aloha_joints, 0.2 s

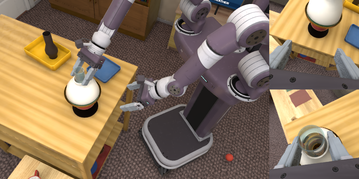R joints 2 34 17 100 127 21 33, 603 -147 1009, 66 26 -71, 37 -93 0, 56. L joints -16 -4 68 93 139 28 21, 461 6 993, 56 -48 -67, -64 -76 0, 94. Torso joints 754. Base. Camera 718 433 1752, -32 -48 -81, -89 45 8
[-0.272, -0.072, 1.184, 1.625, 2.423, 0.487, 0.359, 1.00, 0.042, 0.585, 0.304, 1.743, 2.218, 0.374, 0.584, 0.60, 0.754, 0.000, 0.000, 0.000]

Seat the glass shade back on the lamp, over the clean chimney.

[-0.271, -0.069, 1.182, 1.623, 2.421, 0.486, 0.362, 1.00, 0.041, 0.585, 0.311, 1.740, 2.230, 0.371, 0.569, 0.49, 0.754, 0.000, 0.000, 0.001]
